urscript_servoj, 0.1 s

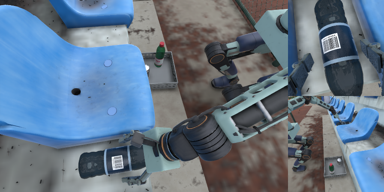R joints -49 71 -33 56 12 28 -144, 746 369 537, 61 0 -79, 0 -100 0, 101. Torso joints 31. Camera 712 409 1049, -10 -44 -89, -99 16 3
servoj([-0.8529, 1.2374, -0.5817, 0.9711, 0.2031, 0.4880, -2.5097])
rq_move(68)
set_torso([0.031])

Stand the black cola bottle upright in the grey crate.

servoj([-0.8227, 1.3103, -0.5905, 0.8802, 0.2263, 0.4956, -2.5085])
rq_move(72)
